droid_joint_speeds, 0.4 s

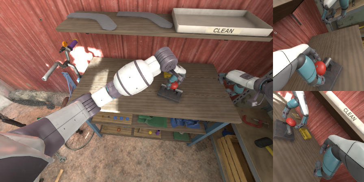R joints 41 54 -16 114 53 -55 -10, 719 -333 952, 35 -6 -94, 76 60 24, 18, tips 24 32 133, 25 85 135, 9 54 93. L joints 63 19 -46 105 34 -82 17, 702 -64 907, 0 2 -100, -80 61 1, 62, tips 22 -16 153, 34 -99 155, 9 -98 155. Torso joints 482. Base. Camera 186 22 1439, 59 18 -79, 29 -96 0

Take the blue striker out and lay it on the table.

[0.00, 0.00, 0.00, 0.00, 0.00, 0.00, 0.00, 0.85, 0.000, 0.000, 0.000, 0.000, 0.000, 0.000, 0.000, 0.000, 0.000, 0.22, 0.05, -0.06, -0.37, 1.04, 0.10, -1.43, 0.49, 0.001, -0.008, 0.000, 0.000, 0.006, 0.000, 0.000, 0.004, 0.000, 0.000, 0.000, 0.000, 0.000]
